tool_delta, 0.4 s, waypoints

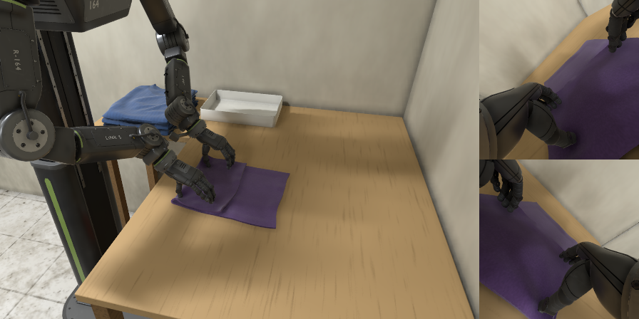R -118 590 741, 13 99 -3, 97 -14 -22, 81, tips 13 -6 103, 18 89 104, 3 89 105, -10 90 102, -23 87 86. L -62 590 892, 15 99 -4, -94 15 29, 55, tips 13 -5 104, 18 -73 105, 3 -73 105, -11 -74 103, -24 -74 92. Base. Camera 612, 0 54 84, 100 0 0

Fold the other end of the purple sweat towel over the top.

R500495500500500500500t500499500i500500500m500500500r500500501l499501499 L500506501499501500503t500503500i500500500m500500500r500500500l500501500 B500500499
